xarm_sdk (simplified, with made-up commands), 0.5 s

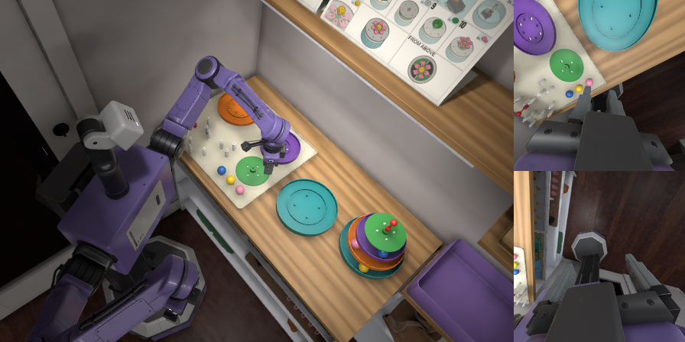R 371 -205 366, 0 0 -100, 0 -100 0, 94. L 413 333 261, 0 -1 -100, 34 -94 1, 31. Base. Camera 550 -382 1367, -13 52 -84, 93 36 8
right.set_servo_cartesian([370.8, -204.8, 365.9, -179.9, 0.0, 0.0])
right.set_gripper_position(850)
left.set_servo_cartesian([412.7, 332.7, 260.9, 179.7, -0.1, 19.9])
left.set_gripper_position(285)
base.move(0.0, 0.0, 0.0)

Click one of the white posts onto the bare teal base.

right.set_servo_cartesian([370.5, -206.5, 365.6, -179.9, 0.0, 0.0])
left.set_servo_cartesian([333.4, 407.0, 205.8, 179.8, 0.1, 37.5])
base.move(-0.1, 0.0, 0.0)
